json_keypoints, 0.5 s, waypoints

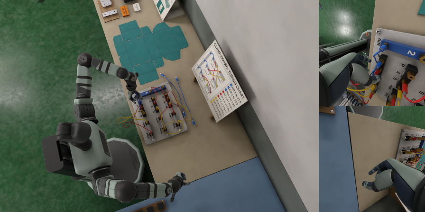R 498 -343 940, 63 -38 -68, -18 78 -60, 13, tips 13 22 105, 13 58 106, 5 36 62, -8 34 56. L 400 250 903, 50 -55 -67, 80 -1 61, 28, tips 13 -22 105, 13 -87 104, 6 -37 62, -8 -34 55. Base. Camera 385 -374 2408, 8 33 -94, 94 -33 -4
{"right": {"points": [422.0, -297.8, 1020.7, 501.0, -355.8, 949.5, 495.1, -330.4, 929.7], "thumb": [12.7, 21.7, 104.7], "index": [13.0, 57.6, 105.6], "middle": [5.4, 36.3, 62.3], "ring": [-8.1, 33.6, 55.7]}, "left": {"points": [340.2, 316.2, 982.6, 419.1, 249.5, 917.1, 381.2, 250.0, 888.3], "thumb": [12.6, -21.6, 104.6], "index": [13.2, -86.7, 104.3], "middle": [5.6, -37.0, 62.2], "ring": [-8.2, -33.9, 55.4]}, "base": [0.0, 0.0, 0.000]}

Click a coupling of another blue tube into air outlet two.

{"right": {"points": [420.1, -298.2, 1021.2, 499.3, -356.2, 950.3, 493.3, -330.5, 930.3], "thumb": [12.7, 21.9, 104.4], "index": [12.2, 57.6, 106.0], "middle": [5.4, 36.2, 61.5], "ring": [-8.1, 34.3, 56.0]}, "left": {"points": [337.5, 316.1, 985.1, 411.5, 249.4, 916.2, 385.1, 249.6, 895.7], "thumb": [12.7, -21.4, 104.7], "index": [12.6, -57.1, 105.3], "ring": [-8.2, -34.0, 54.9]}, "base": [-0.2, 0.0, 0.000]}
